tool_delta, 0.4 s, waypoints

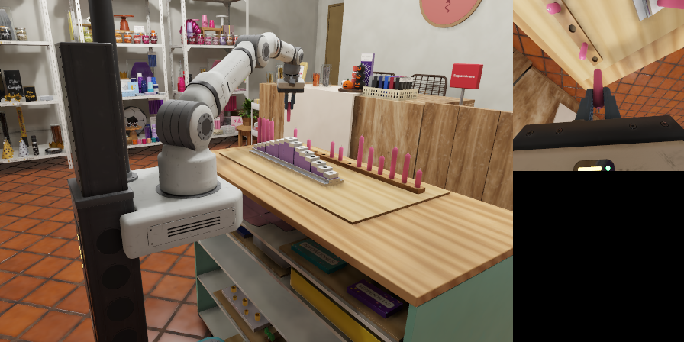R 145 217 1588, -1 95 30, -100 0 -5, 15. Base. Camera 409, 0 31 95, 100 -1 0

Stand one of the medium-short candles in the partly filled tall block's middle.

R560529428494500480494 B500500500
